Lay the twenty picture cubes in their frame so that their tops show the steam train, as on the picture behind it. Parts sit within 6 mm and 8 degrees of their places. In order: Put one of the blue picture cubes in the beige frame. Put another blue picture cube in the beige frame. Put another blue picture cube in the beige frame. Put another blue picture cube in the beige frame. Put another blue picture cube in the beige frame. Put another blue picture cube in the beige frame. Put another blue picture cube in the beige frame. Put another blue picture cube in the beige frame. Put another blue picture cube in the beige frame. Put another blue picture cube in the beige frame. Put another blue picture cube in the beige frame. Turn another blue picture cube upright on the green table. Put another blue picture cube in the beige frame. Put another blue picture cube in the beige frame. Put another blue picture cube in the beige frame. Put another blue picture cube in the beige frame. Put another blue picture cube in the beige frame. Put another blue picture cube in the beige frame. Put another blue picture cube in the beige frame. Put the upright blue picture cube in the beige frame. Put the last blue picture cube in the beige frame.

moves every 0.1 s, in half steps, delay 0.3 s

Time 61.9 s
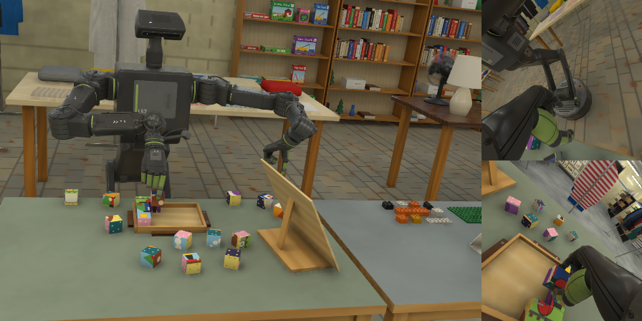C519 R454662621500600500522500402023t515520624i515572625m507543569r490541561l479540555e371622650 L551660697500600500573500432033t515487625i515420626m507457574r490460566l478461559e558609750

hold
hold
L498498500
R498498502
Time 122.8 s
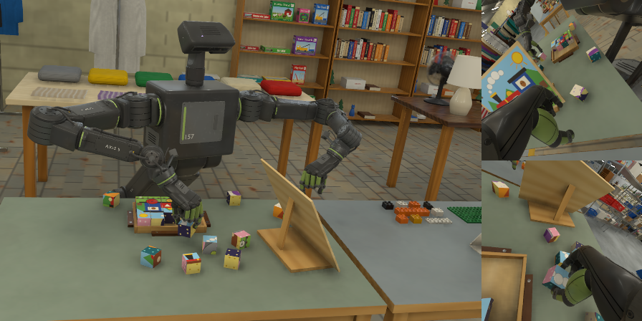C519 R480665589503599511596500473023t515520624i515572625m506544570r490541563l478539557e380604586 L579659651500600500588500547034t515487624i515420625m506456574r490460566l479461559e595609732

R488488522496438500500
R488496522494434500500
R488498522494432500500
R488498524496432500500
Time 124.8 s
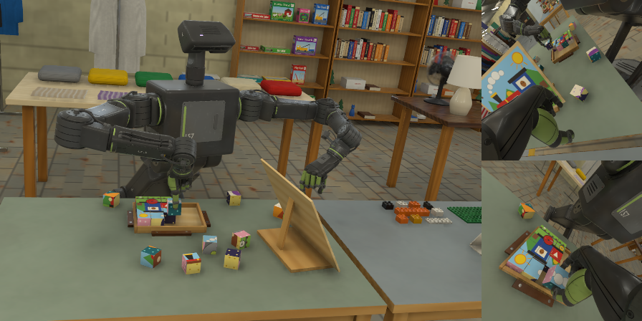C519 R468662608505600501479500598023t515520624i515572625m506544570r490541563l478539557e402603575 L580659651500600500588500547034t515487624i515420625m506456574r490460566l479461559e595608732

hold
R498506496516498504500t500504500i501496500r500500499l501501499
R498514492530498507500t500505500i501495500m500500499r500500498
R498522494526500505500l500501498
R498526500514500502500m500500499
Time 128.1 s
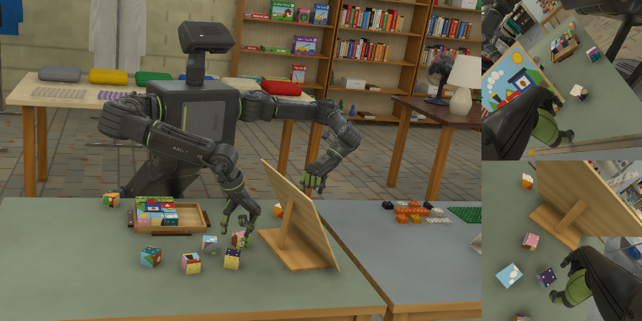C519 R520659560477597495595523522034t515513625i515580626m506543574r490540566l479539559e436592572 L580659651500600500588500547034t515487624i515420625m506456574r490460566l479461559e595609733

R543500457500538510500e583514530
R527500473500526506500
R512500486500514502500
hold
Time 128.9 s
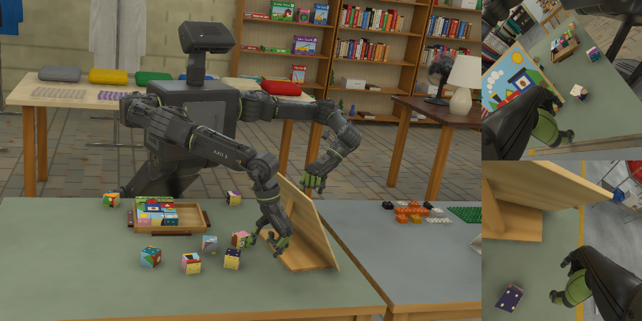C519 R535659546467594507592534480034t515513625i515580626m506543574r490540566l479539559e462595579 L580659651500600500588500547034t515487624i515420625m506456574r490460566l479461559e595609733

R492502524510486492500 L518498486498478498500
R485506538516478488500 L532498479498462498500
R485510552522470486500 L541498473498450498500
R483512562528464485500 L545498471496440496500
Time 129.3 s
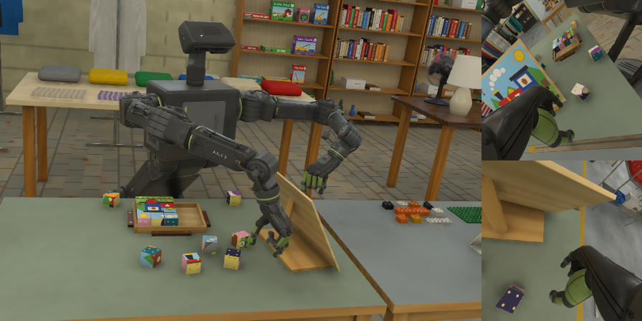C519 R535660549469595509594532486034t515513625i515580626m506543574r490540566l479539559e459595578 L582659650501600500585500553034t515487624i515420625m506456574r490460566l479461559e595609733

R483514568530460485500 L545498473496434496500
R483510568532462487500e488538494 L541496475498432494500
R483506570536462491500e504534500 L534496479498430494500
R485504568536464495500 L526496483498432494500
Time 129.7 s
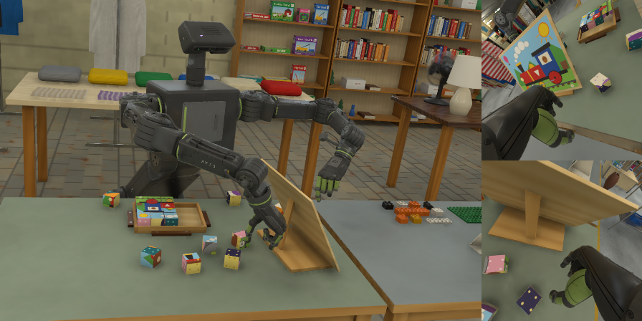C519 R532662560475595518597523511034t515513625i515580626m506543574r490540566l479539559e453599575 L590659644502600499560500580034t515487624i515420625m506456574r490460566l479461559e595608735

R487508570536464497500 L520498488498432494500
R489514564532468499500 L514498492500430494500
R489520556528472503500 L508498496500430494500
R491520542522480504500 L502498500500430494500e508496482
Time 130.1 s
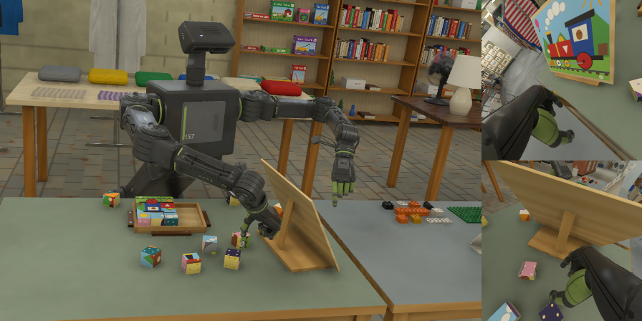C519 R529664577473589537589508546034t515513625i515580626m506543574r490540566l479539559e454609575 L599659640507600500506499600034t515487624i515420625m506456574r490460566l479461559e593608738

R493514530514486502500 L496498506502430494500
R494506514506492500500 L490496510502430494500
R496502506 L482498514502430494500
L476498520504430496500
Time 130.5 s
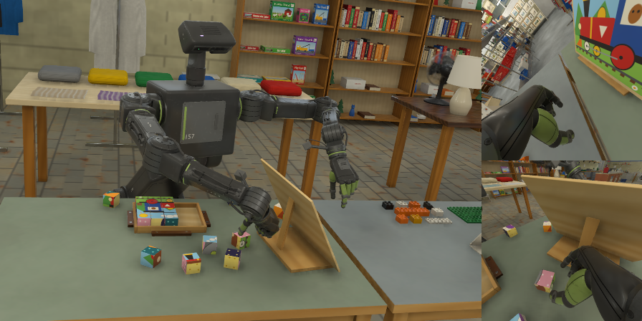C519 R527668587465582546580501560034t515513625i515580626m506543574r490540566l479539559e460616579 L600659640510599505456499590034t515487624i515420625m506456574r490460566l479461559e595607735

L470498523504430496500
L463498529506430496500e513502432
L457500533506432498500
R496498500502500500500 L455498533506438500500
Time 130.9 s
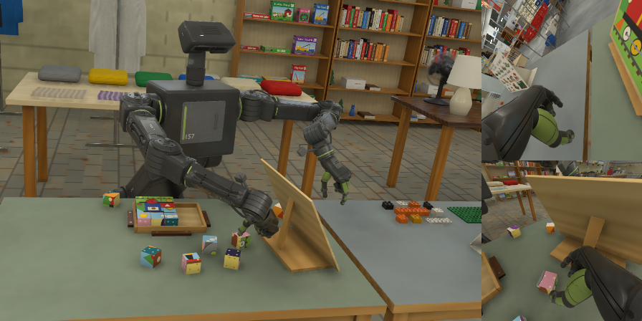C519 R527668588464581546579500561034t515513625i515580626m506543574r490540566l479539559e460617579 L595659644508599512417500555034t515487624i515420625m506456574r490460566l479461559e597609724

L453500533506442500500e503490438
R498500502500500500500e504498502 L449500535506446500500e501448440
L447498541506446500500e497424444
L453498541508450502500e495440456
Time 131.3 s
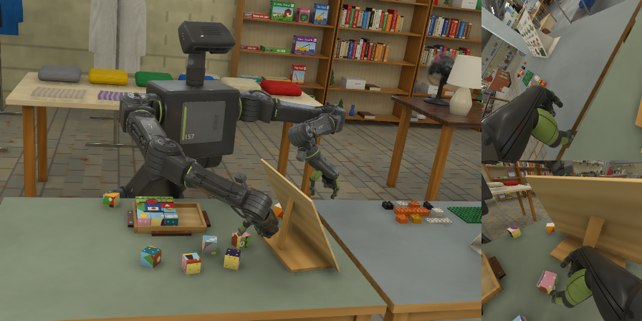C519 R527668587464581547579500561034t515513625i515580626m506543574r490540566l479539559e460617579 L586660651502599517401500511034t515487624i515420625m506456574r490460566l479461559e599609711

L463498533506462502500e495464470
L474498521504476502500e496476482
L486498510502488502500e496484488
L494498504e498490496
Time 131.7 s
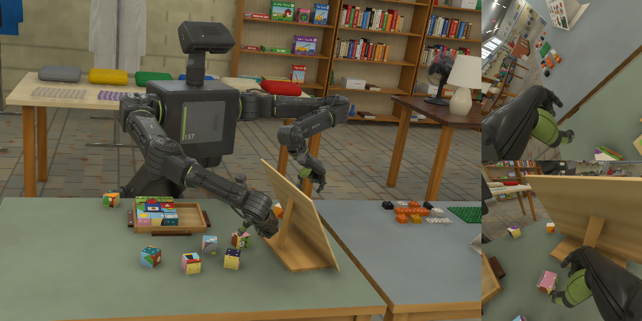C519 R527668587464581546579500561034t515513625i515580626m506543574r490540566l479539559e461616579 L577660659496598519403501477034t515487624i515420625m506456574r490460566l479461559e598597702

Le498488498
hold
hold
hold
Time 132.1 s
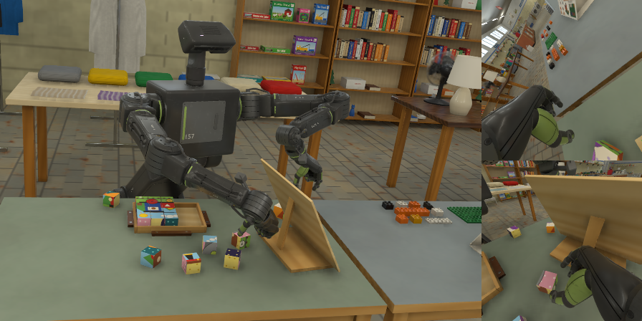C519 R527669588464581546579500561034t515513625i515580626m506543574r490540566l479539559e461617579 L575660660494598520404500472034t515487624i515420625m506456574r490460566l479461559e598594701

R492514508
R488530516500498500500t500505500i500495500
R488540518
R490540514500498500500t500505500i500495500
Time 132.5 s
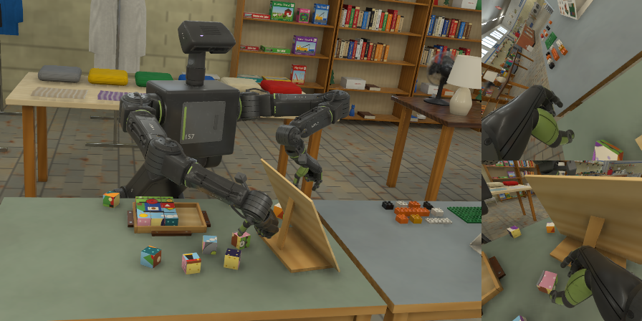C519 R527670588464581546579500561034t515513625i515580626m506543574r490540566l479539559e460617579 L575660660494598520404500472034t515487624i515420625m506456574r490460566l479461559e597593701

R492530508t500505500i500494500
R496518504i500494500
R498506500t500504500i500494500
Rt500502499i500497499
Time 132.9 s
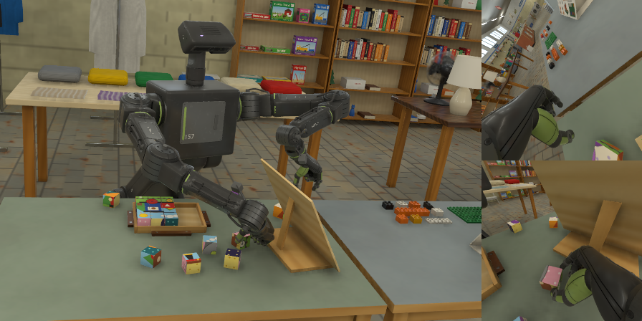C519 R525678591463581546578500562025t515519625i515574626m507543574r490540566l479539559e459622579 L575660660494598520404500472034t515487624i515420625m506456574r490460566l479461559e597593701

Rt500503499i500497499m500500499r500500499l500500499
R496498502498500498500m500500497r500501498l500500498
R494492506486500490500r500500497e468478481
R490482510472500477500r500501498l500500498
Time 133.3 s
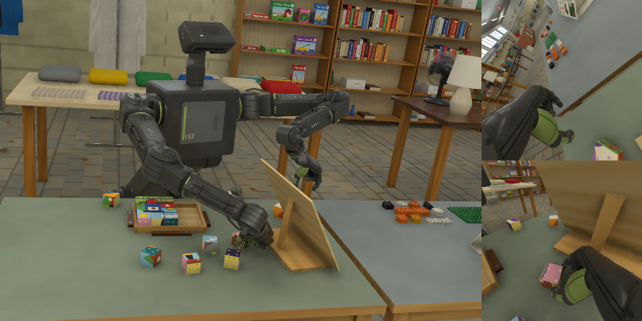C519 R525679591463581546578500562023t515519624i515572625m507543574r490540566l479539559e459622579 L575660660494598520404500472034t515487624i515420625m506456574r490460566l479461559e597593701

R484478516463500469500
R482476520457500465500
R480478522451500461500e414448478
R477482526445498455500 L498498500e500496498
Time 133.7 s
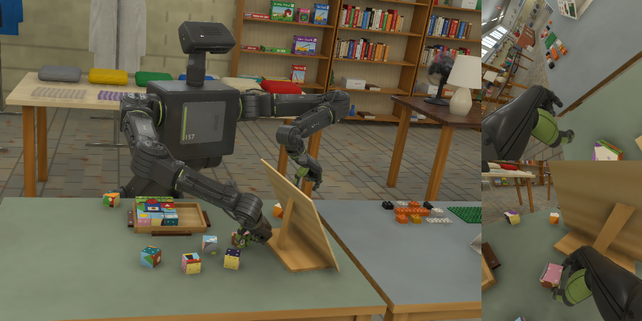C519 R524677592475592530578501562023t515520624i515572625m507543571r490541563l478540557e447616574 L575660660494598520404500472034t515487624i515420625m506456574r490460566l479461559e597594701

R475486530443498453500
R481490528453498459500
R485500526465498469500
R488502520471498473500
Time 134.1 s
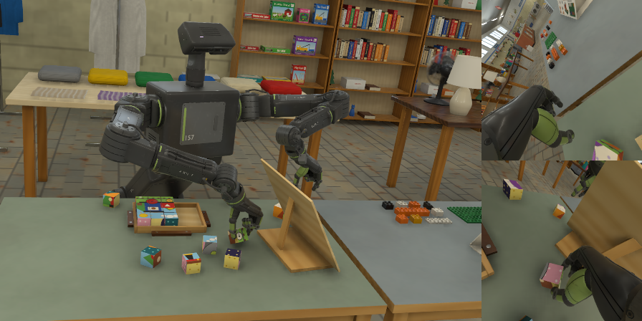C519 R520674595506599490579502562023t515520624i515572625m507543571r490541563l478540557e429603571 L575660660494598520404500472034t515487624i515420625m506456574r490460566l479461559e597593701

R488502518480498482500
R486502518
R486506518500500500500
R486508518508500506500
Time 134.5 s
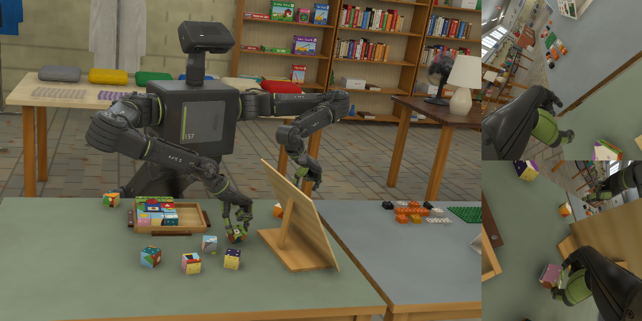C519 R518674599524593470578500563023t515520624i515572625m507543571r490541563l478540557e424601571 L575660660494598520404500472034t515487624i515420625m506456574r490460566l479461559e597593701

R490508512518500516500
R496502502526502525500e520484498
R500498496531502527500e516516498 Le500496500
R502500496541500533500e520542498
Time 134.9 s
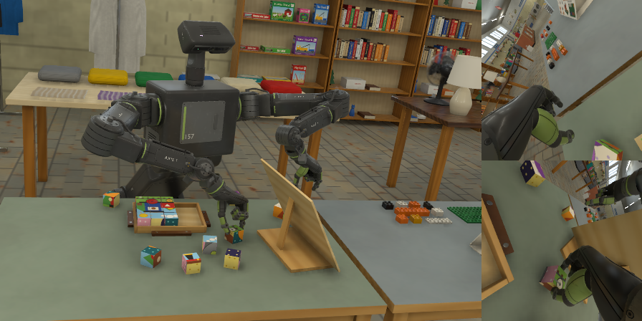C519 R515676602520595475578500563023t514520624i515572625m507543571r490541563l478540557e423602571 L575660660494598520404500472034t515487624i515420625m506456574r490460566l479461559e597593701

R502500498547500537500
R500490500536500525500
R500480502
R498466504502500502500
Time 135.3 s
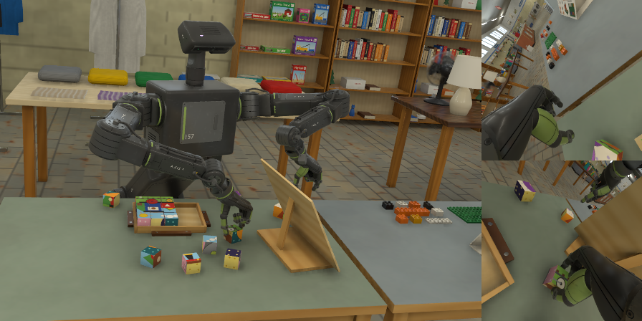C519 R515676602496600503578501562023t514520624i515572625m507543571r490541563l478540557e428608571 L575660660494598520404500472034t515487624i515420625m506456574r490460566l479461559e597593701

R498452504
R498446506498492498500
R500446510498482498500
R502454520496466498500e522484500
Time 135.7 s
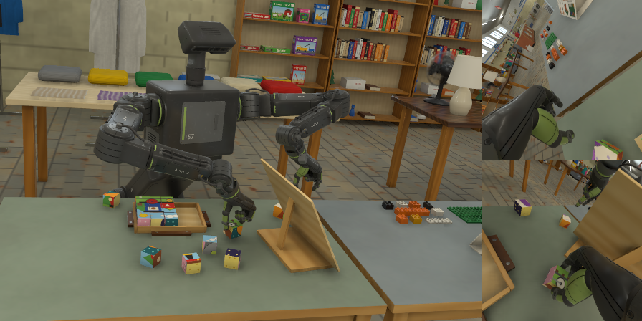C519 R515670603492599510578500563023t514520624i515572625m507543571r490541563l478540557e429606571 L575660660494598520404500472034t515487624i515420625m506456574r490460566l479461559e597593701

R503464528496452494500e536488503 Le500504498
R503480536496442492500
R501494538494436492500
R503496540496432492500
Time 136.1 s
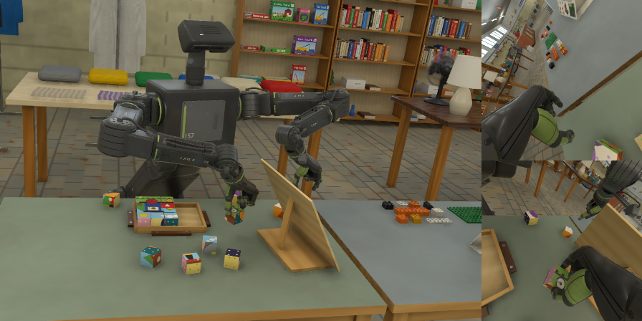C519 R515660607494600505561500580023t514520624i515572625m507543571r490541563l478540557e433603571 L575660660494598520404500472034t515487624i515420625m506456574r490460566l479461559e597592700

R501500540498432492500e558510509
R501504536498436490500e552506511
R501508532498442490500
R500508524500456494500
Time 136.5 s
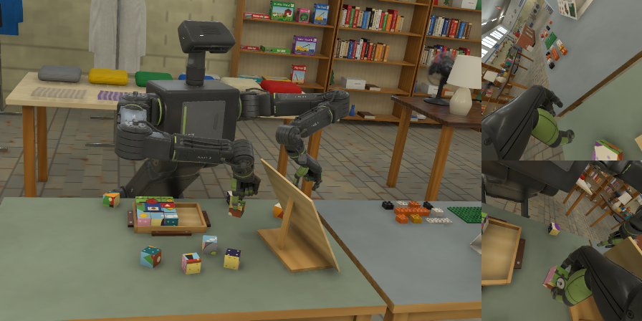C519 R516660615499600501515500599023t514520624i515572625m507543571r490541563l478539557e444606573 L575660660494598520404500472034t515487624i515420625m506456574r490460566l479461559e597593701

R498506516500470496500
R498502508500484498500
hold
hold
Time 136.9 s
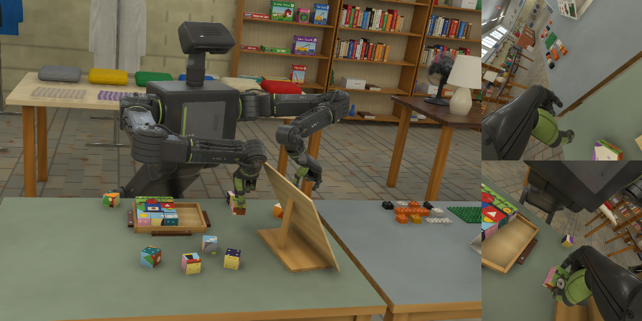C519 R517661620504600501483500599023t514520624i515572625m507543571r490541563l478539557e451607574 L575660660494598520404500472034t515487624i515420625m506456574r490460566l479461559e597593701

R498498500500500498500
hold
hold
hold
B495497500
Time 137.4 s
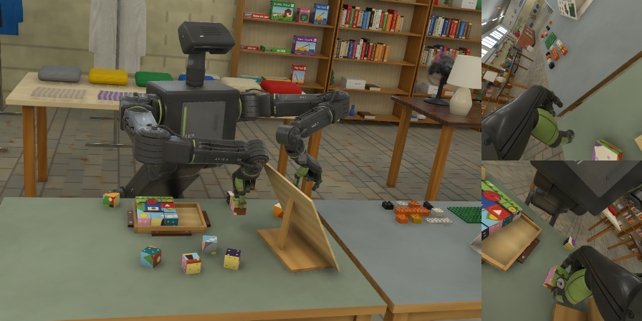C519 R517662620505600501478500598023t514520624i515572625m507543571r490541563l478540557e453608575 L575660660494598520404500472034t515487624i515420625m506456574r490460566l479461559e597593701

B485491500
B473483499
L488492504500500498500 B463476499
B455471499
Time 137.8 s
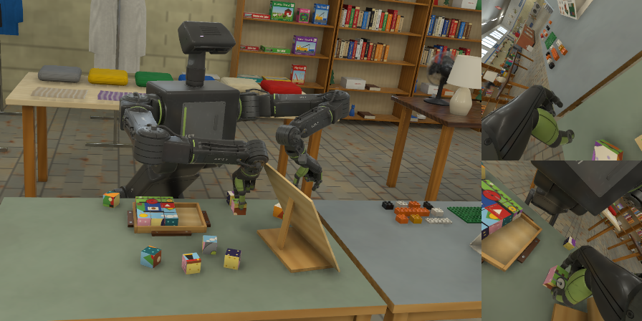C519 R516662621505600501478500598023t514520624i515572625m507543571r490541563l478539557e450608576 L575660661494598520404499472034t515487624i515420625m506456574r490460566l479461559e595593702

B450469499
B449468498
B452470498
B457473499
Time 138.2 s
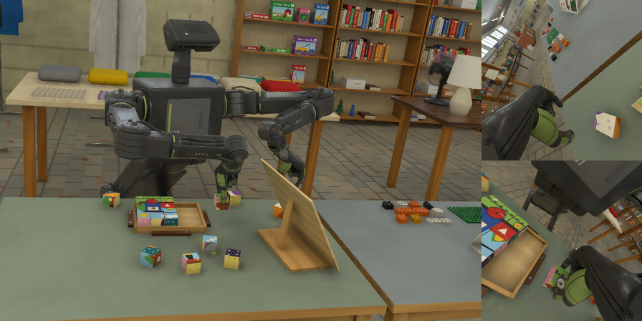C519 R497661629505600501479500598023t514520624i515572625m507543571r490541563l478540557e429608586 L555660669495598520404500472034t515487624i515420625m506456574r490460566l479461559e575593710

B465478499
L502500500 B476485499
B488493500
hold
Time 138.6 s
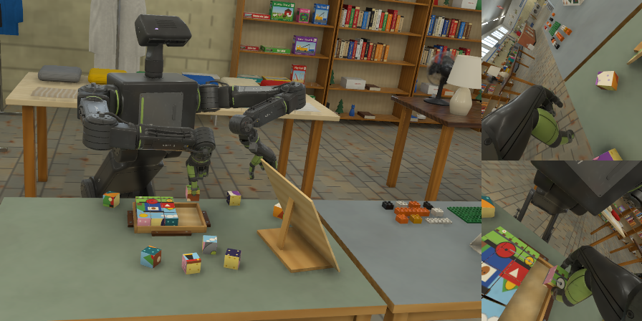C519 R475661640505600501479500598023t515520624i515572625m507543571r490541563l478539557e409608595 L533660679495598520404500473034t515487624i515420625m506456574r490460566l479461559e554593720

hold
hold
R496498502
hold
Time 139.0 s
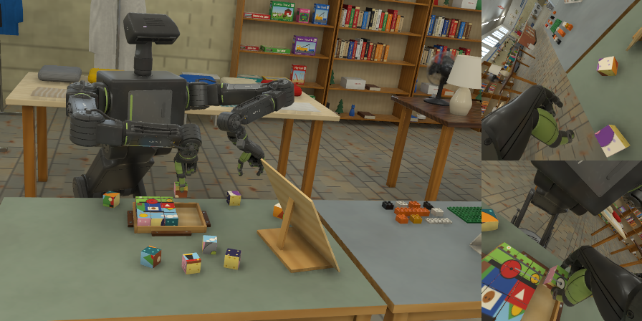C519 R470662642505600501479500598023t515520624i515572625m507543571r490541563l478539557e406608597 L528660682495598520404500473034t515487624i515420625m506456574r490460566l479461559e551593722

hold
hold
hold
hold
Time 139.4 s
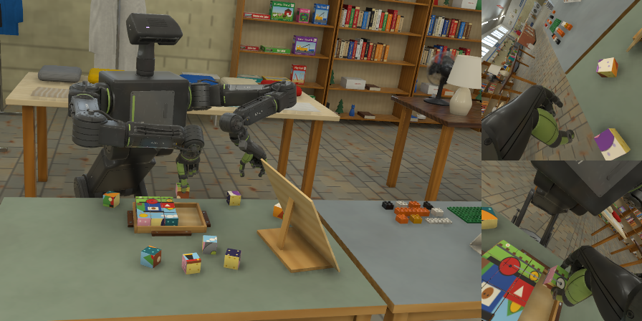C519 R470662642505600501479500598023t515520624i515572625m507543571r490541563l478539557e405608597 L529660681494598520404500473034t515487624i515420625m506456574r490460566l479461559e551593722

hold
hold
hold
hold
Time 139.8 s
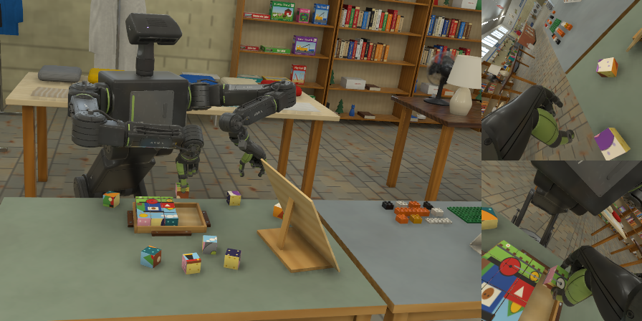C519 R470662642505600501479500598023t515520624i515572625m507543571r490541563l478540557e406608597 L529660681494598520404500473034t515487624i515420625m506456574r490460566l479461559e551593722

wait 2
R496510498500498500500t500502500m500500499r500500499
R496524498
R496534498500498500500
R496540498
R492542502m500500501r500500501
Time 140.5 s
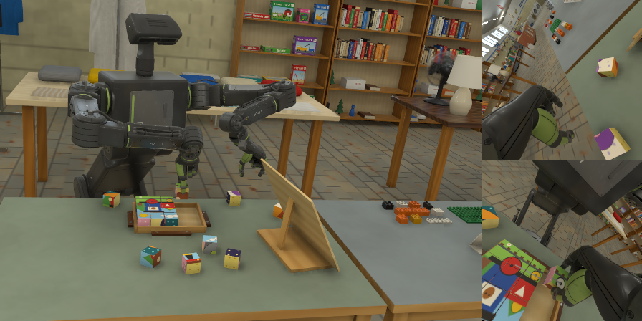C519 R470664642505600501478500598023t514519624i515572625m507543570r490541562l478539556e406610597 L529660681494598520404500473034t515487624i515420625m506456574r490460566l479461559e551593722

R490536504
R488524506
R488514506t500501500i500499500e494500498
hold
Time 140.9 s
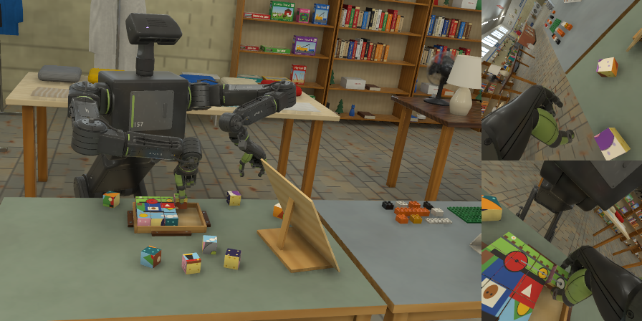C519 R469673642505600501478500598023t514519624i515572625m507543571r490541563l478539556e405615597 L529660681494598520404500473034t515487624i515420625m506456574r490460566l479461559e551593722

R496496502t500499500i500501500 L494500498
R498486502t500497500i500504500 L472510483e491486456
R498478500t500495500i500506500 L449522467500498500500e480472418
R498466498t501494500i500507500m500500501r500500501l500500501 L439526459500496500500e468468399
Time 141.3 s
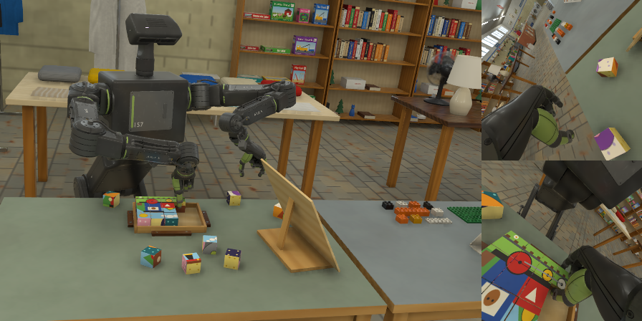C519 R468675643505600501478500598025t514518625i515572625m507543571r490541563l478539556e404615597 L529660681494598520404500473034t515487624i515420625m506456574r490460566l479461559e551594721

R498456498t501497500i500505500m500500502r500500502l500500502 L443528463500496500500e464474407
R500452492500510500500m500500503 L462532477e471490435
R502458480500522500500t500501500r500500502 L482540492t500495500i500505500e487516464
R509472464500536500500r500499501l501500501 L492546498
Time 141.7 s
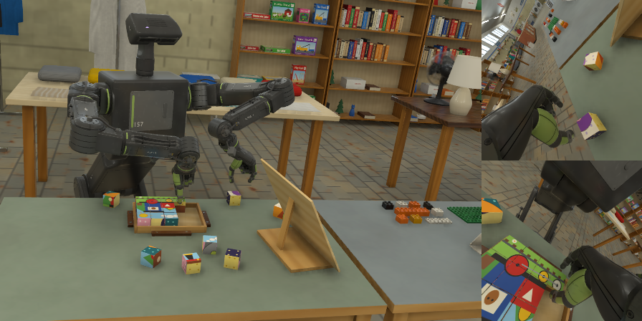C519 R468668642505600501478500598034t515513625i515579625m507543572r490541564l478539557e404611597 L517666673494598520404500471034t515487624i515420625m506456574r490460566l479461559e545588702

R513488450500550500500 L494544496t500495500i500505500
R513500436500562500500 L496534498t500496500i500505500
R513500430500566500500e452496491 L498520500t500496500i500505500
R513498430500568500500e454490493 L498508502t500496500i500505500
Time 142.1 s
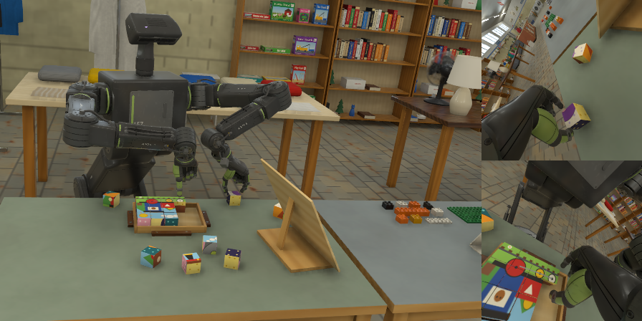C519 R470663635505600500504500600033t515513625i515580625m507543574r490540566l479539559e398608595 L515676672494598520404500470027t515483624i515424625m506456574r490460566l479461559e543592695

R515498430500570500500e458484493 L498500502t500499500i500502500
R515498428500570500500 Lt500499500i500502500m500500499
R515496428500570500500 Lm500500498r500500499l500500499
R515496430500568500500 Lt500497499i500504499r500499498
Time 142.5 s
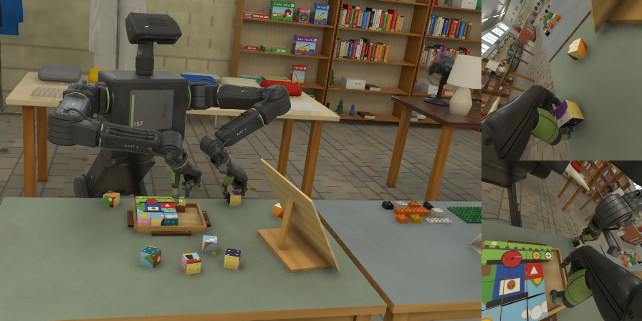C519 R474663619503600498552500585033t515514625i515580625m507543574r490540566l479539559e388606593 L515679672494598520404500470023t515480625i515427626m506456574r490460566l479461559e543594695

R515498428500568500500e484480500
R515498428500568498500e486470502 Lm500500499
R513498430500568498500 Lt500497500l501500499
R513498430500570500500 L498490502
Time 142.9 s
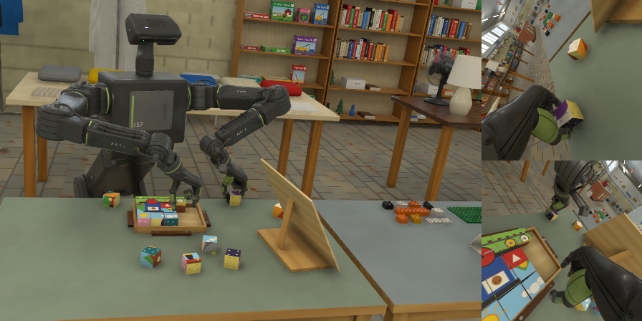C519 R477663603501600498588500547033t515514625i515580625m507543574r490540566l479539559e382603593 L514679672494598520404500471023t515480624i515428625m506456572r491459564l478461558e543594695

R515494430500570500500 L500480502
R515498430500570498500 L500480502
R515498430500570498500e534470505 L498476500
R513496430500570498500e538472507 L498458494494510498500
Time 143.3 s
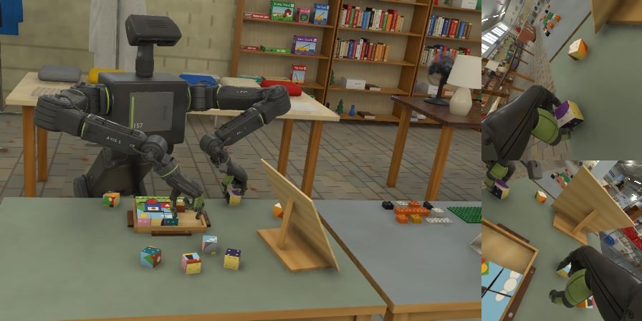C519 R480663587500600498600500498033t515514625i515580625m507543574r490540566l479539559e383596594 L514677672494598520404500471023t515481625i515429625m506456572r491459564l479461557e543594696

R513496428500570498500e546482507 L496442486486522496500
R513504430500572500500e552496509 L494438476482536496500
R513504432500570500500e560506509 L497440466478550498500
R513512438500564500500e562514511 L495456460480560502500
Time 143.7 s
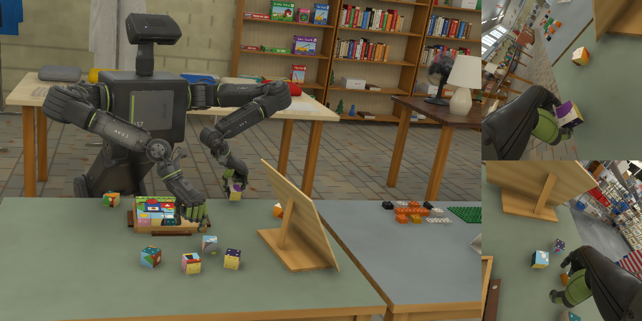C519 R484663571500600499585500448033t515514625i515580625m507543574r490540566l479539559e390591595 L514669670496599516402500478023t515481625i515429625m506456572r491459564l479461557e543588698

R511518444500558498500e560516513 L493470458484566502500
R507520458500544500500e550518513 L491484456490570502500
R505514474500528500500e534520509 L489494456496570502500
R502508488500514500500 L485498456498570500500e509500530
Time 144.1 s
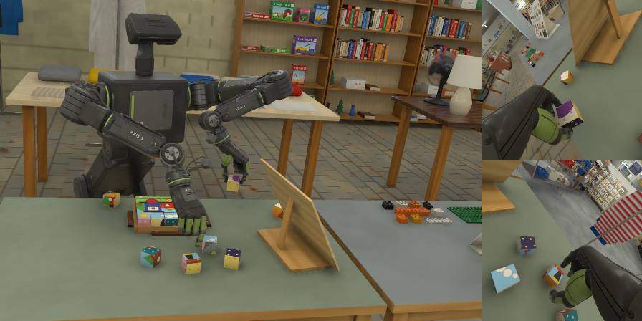C519 R487666557500600500551500414033t515514625i515580625m507543574r490540566l479539559e403593597 L513659661500600502402500521023t515481625i515429625m506456572r491459564l479461557e544581705

R500502496498506500500 L481498460500570500500e509502530
L479498462500570500500e509504532
L477498464498568502500e509506532
L475500465500568502500e508506524
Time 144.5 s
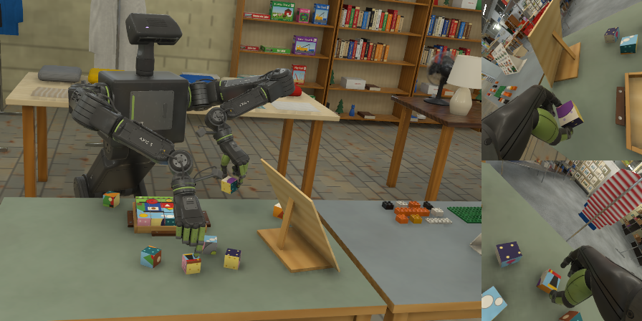C519 R488668553500600500539500408033t515514625i515580625m507543574r490540566l479539559e407596598 L511659651501600501426500567023t515481625i515429625m506456572r491459564l479461557e547581712

L475500465500568502500e506504518
L471500467500570502500e506512512
L469498471498570502500e506518508
L467498473498570502500
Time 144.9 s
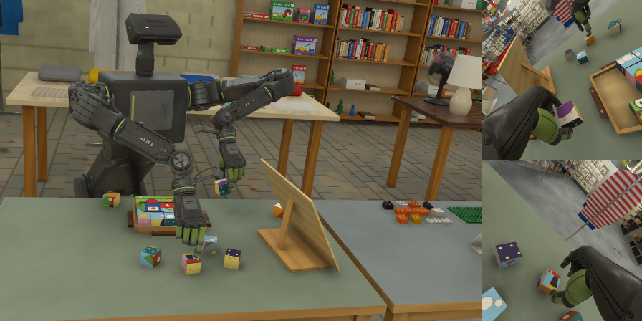C519 R488668553500600500539500408033t515514625i515580625m507543574r490540566l479539559e408596598 L506659643501600501470500595023t515481625i515429625m506456572r491459564l479461557e548582717

L464498475500570502500e498502484
L460498477500570500500e497508472
L458498479500568500500e495510464
L456498481500570502500
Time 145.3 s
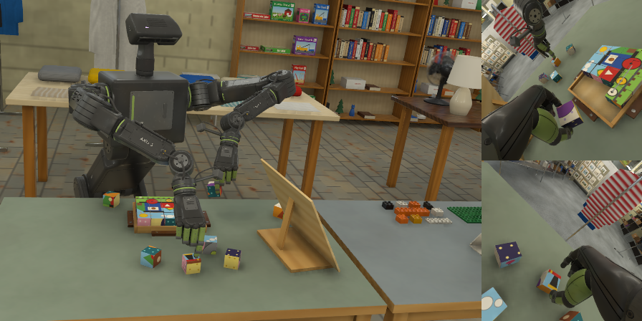C519 R488668553500600500539500408033t515514625i515580625m507543574r490540566l479539559e407596598 L499659637500600501522499598023t515481625i515429625m506456572r491459564l479461557e548583716

L454498483498570502500
L450500487498572502500
L450500491500570500500
L452502493500566500500e485538444
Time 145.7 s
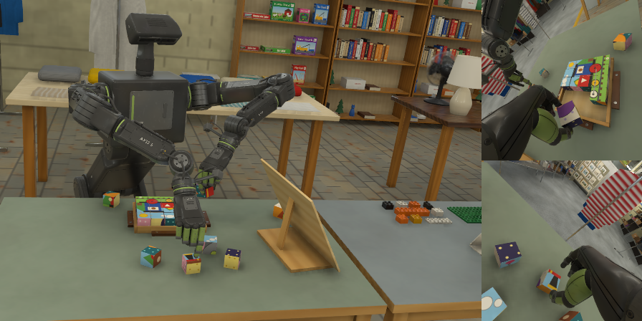C519 R488668553500600500539500408033t515514625i515580625m507543574r490540566l479539559e408596598 L490659633500600500567500574023t515481625i515429625m506456572r491459564l479461557e547587708

L454502495498558502500e479530444
L466502497498542502500
L478502500500528500500
L488500500500514500500
